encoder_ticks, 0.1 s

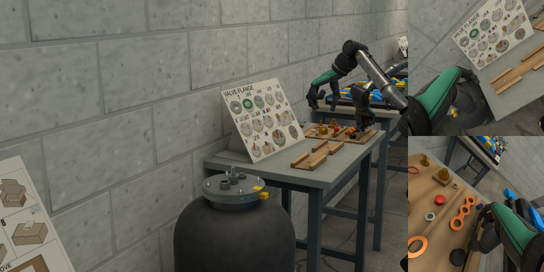R joints 105 22 -116 98 -103 99 -28, 477 -125 15, 0 0 -100, 23 -97 0, 19, tips 17 23 106, 17 70 108, 6 44 75, -10 40 66, -21 39 60. L joints 135 114 -96 137 81 -90 31, 339 399 231, 0 -1 -100, -99 -17 1, 44, tips 15 -17 125, 24 -76 125, 6 -77 125, -10 -40 66, -22 -39 60. Torso joints 252. Base. Camera -543 1805 567, 70 -67 -26, -69 -72 -3
3239,2300,728,3163,875,3173,1734,19,17,23,106,17,70,108,6,44,75,-10,40,66,-21,39,60,3586,3344,954,3607,2973,1024,2406,44,15,-17,125,24,-76,125,6,-77,125,-10,-40,66,-22,-39,60,252,0,0,2048

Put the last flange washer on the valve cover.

3219,2294,717,3152,859,3157,1743,19,17,23,106,17,70,108,6,43,74,-10,40,67,-21,39,59,3586,3344,954,3608,2973,1024,2406,44,15,-17,125,24,-76,125,6,-77,125,-10,-40,67,-21,-40,59,252,0,0,2048
